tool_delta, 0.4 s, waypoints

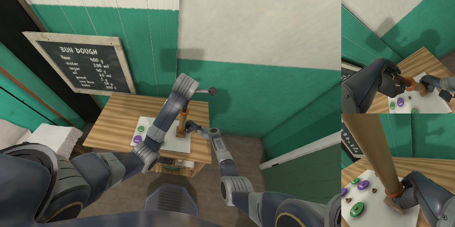R 81 766 415, -74 67 -3, -4 0 100, 10, tips 15 30 124, 15 66 125, 6 45 63, -10 42 56, -22 42 51. L 77 480 417, 1 100 0, -10 0 -99, 34, tips 15 -22 124, 21 -72 126, 4 -71 125, -12 -72 122, -27 -74 109. Base. Head 8 54. Camera 841, 0 81 59, 100 0 0

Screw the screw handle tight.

R500500500500500500490t504535483i508462481m500499501r500500500l500500500 L499498500501499406494t500495500i500506500m500505500r500505500l500505500 B500500500
